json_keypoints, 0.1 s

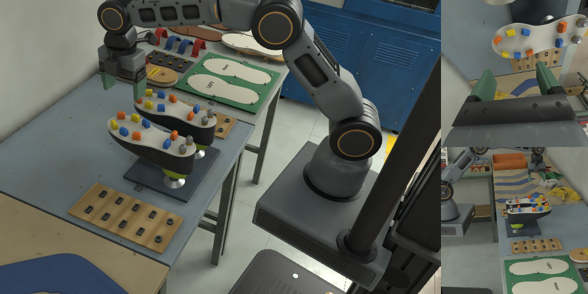R 574 212 276, -1 0 -100, -98 -17 1, 75. Base. Camera -41 811 830, 36 -67 -65, -83 -55 10
{"arm": {"points": [575.5, 212.7, 396.4, 620.8, 220.5, 275.7, 526.9, 203.9, 277.1]}, "base": [0.0, 0.0, 0.000]}

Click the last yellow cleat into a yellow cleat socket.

{"arm": {"points": [548.6, 195.0, 422.3, 602.2, 180.5, 301.6, 491.8, 208.5, 302.9]}}
